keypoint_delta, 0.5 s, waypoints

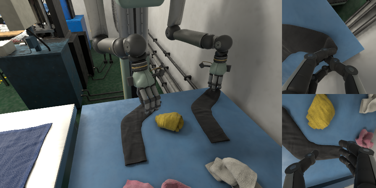R 18 397 424, 17 93 -33, 42 -37 -83, 50, tips 0 -35 145, 23 32 146, 0 33 147, -23 33 146. L 402 475 653, 7 99 -13, 61 6 79, 0, tips 0 0 142, 23 8 141, 0 -15 149, -23 11 141. Base. Camera 1378, -1 62 78, 100 2 0

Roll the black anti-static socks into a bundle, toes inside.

R500500500498502504502498496t500499500i500501500m500500500r500500500 L505469465517493465516486455t500484490i500500500m500522492r500500500
